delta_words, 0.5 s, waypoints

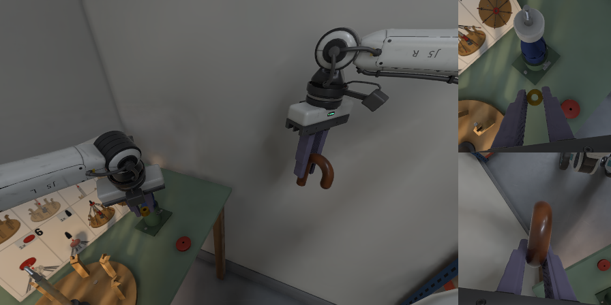R 181 295 368, 0 100 0, -89 0 -46, 22. L -239 438 367, -15 94 29, 89 0 45, 24. Base. Camera 601, 0 56 83, 100 0 0

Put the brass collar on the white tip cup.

R right 0 close 22 L left 19 up 103 away 47 tipaway 1 cw 17 close 4 B500500500
